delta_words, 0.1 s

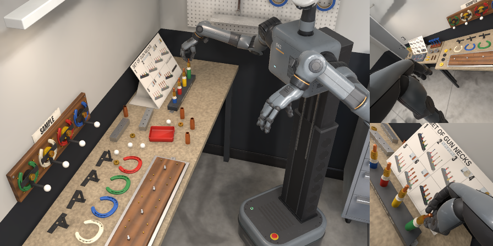R -19 1292 2235, 2 100 1, -99 2 -10, 8, tips 17 34 123, 25 59 124, 6 58 124, -13 40 66. L 280 887 1117, 0 100 0, 90 0 44, 96, tips 17 13 122, 29 -106 123, 6 -107 125, -18 -107 121. Base. Camera 2318, -2 63 78, 100 3 0

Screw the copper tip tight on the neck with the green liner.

R left 1 up 1 near 1 tipnear 1 ccw 26 close 7t500503500i500496500m500495500r500500500 L left 1 B500500500
